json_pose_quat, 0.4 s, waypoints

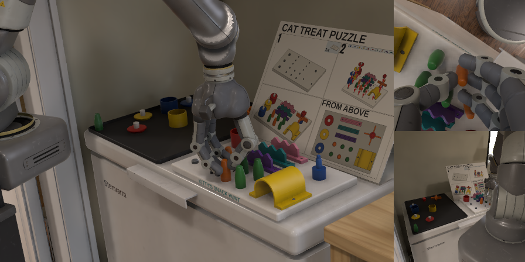R 295 -373 64, 0 0 -100, -15 99 0, 11, tips 0 -13 173, 30 8 176, 0 21 178, -30 9 176. Base. Camera -755 -1031 591, 77 53 -35, 54 -84 -9
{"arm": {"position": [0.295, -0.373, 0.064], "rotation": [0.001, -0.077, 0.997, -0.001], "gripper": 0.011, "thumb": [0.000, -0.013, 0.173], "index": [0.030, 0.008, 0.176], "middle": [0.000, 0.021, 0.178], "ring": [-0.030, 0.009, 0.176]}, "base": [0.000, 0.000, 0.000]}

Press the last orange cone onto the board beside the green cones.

{"arm": {"position": [0.296, -0.373, 0.058], "rotation": [0.000, -0.077, 0.997, -0.001], "gripper": 0.000, "thumb": [0.000, -0.006, 0.171], "index": [0.030, 0.007, 0.176], "middle": [0.000, 0.007, 0.175], "ring": [-0.030, 0.008, 0.176]}}
